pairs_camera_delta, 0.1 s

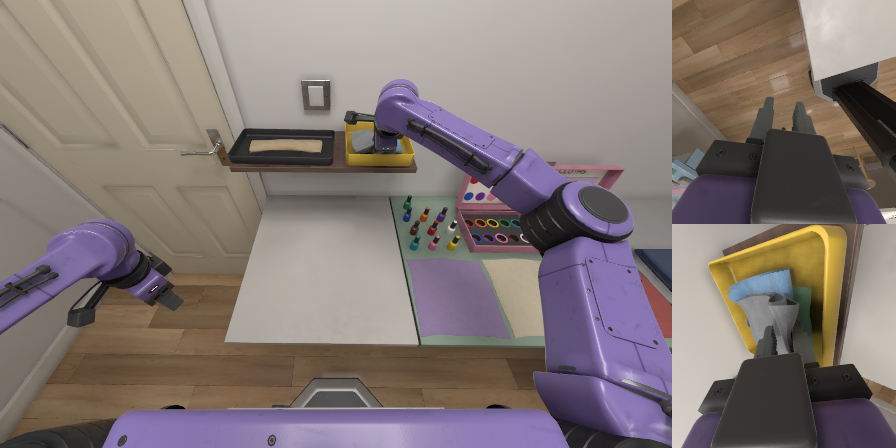R 121 -230 648, 1 0 100, 1 100 0, 26. L -380 171 511, -1 64 76, 87 38 -32, 30. Base. Head 0 50. Camera 684, 0 -64 -77

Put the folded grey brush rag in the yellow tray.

R: position x=+0 y=-6 z=+0 rotation rx=+0.0 ry=-0.2 rz=-0.2 grip=+1 | L: position x=+0 y=+0 z=+0 | base forward=+0 left=+0 turn_left=+0.0
